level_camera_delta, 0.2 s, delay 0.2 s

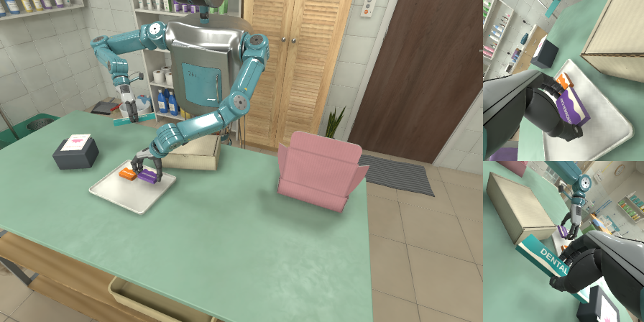R -445 552 962, 6 99 -12, 40 -14 -91, 31, tips 15 22 124, 21 68 125, 4 69 125. L -324 638 696, -12 98 -14, 91 5 -41, 70, tips 14 -3 124, 21 -87 125, 4 -88 125. Base. Camera 1465, 2 63 78, 100 -3 0

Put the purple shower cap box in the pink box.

R500500500500500500485t501510498i500494499m500497499 L500437500500500500485t501489500i500508500m500503500 B500500500
